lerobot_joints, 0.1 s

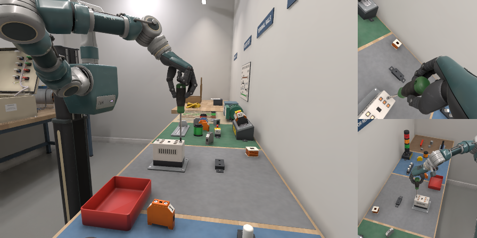R joints 133 52 -114 115 91 -62 44, 514 -122 257, 2 -3 -100, 94 34 1, 24, tips 16 26 124, 23 67 125, 6 65 125, -11 43 56, -22 42 50. Torso joints 599. Base. Camera 713 -770 302, -30 94 -19, 95 30 0
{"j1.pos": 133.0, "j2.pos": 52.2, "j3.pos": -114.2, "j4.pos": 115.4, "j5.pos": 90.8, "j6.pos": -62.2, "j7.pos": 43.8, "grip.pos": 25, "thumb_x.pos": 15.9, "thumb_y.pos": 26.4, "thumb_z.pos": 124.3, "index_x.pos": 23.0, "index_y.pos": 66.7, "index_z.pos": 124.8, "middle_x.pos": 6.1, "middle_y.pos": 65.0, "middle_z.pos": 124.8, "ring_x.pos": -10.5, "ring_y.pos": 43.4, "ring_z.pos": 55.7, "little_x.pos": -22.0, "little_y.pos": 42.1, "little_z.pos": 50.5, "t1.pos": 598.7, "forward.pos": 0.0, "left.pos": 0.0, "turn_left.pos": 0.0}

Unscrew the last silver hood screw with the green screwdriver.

{"j1.pos": 125.2, "j2.pos": 56.1, "j3.pos": -107.1, "j4.pos": 109.8, "j5.pos": 105.1, "j6.pos": -58.6, "j7.pos": 8.4, "grip.pos": 10, "thumb_x.pos": 18.8, "thumb_y.pos": 50.3, "thumb_z.pos": 116.3, "index_x.pos": 21.1, "index_y.pos": 51.4, "index_z.pos": 119.8, "middle_x.pos": 5.8, "middle_y.pos": 58.1, "middle_z.pos": 122.8, "ring_x.pos": -10.7, "ring_y.pos": 43.7, "ring_z.pos": 55.5, "little_x.pos": -21.6, "little_y.pos": 42.1, "little_z.pos": 50.4, "t1.pos": 597.9, "forward.pos": 0.0, "left.pos": 0.1, "turn_left.pos": 0.0}
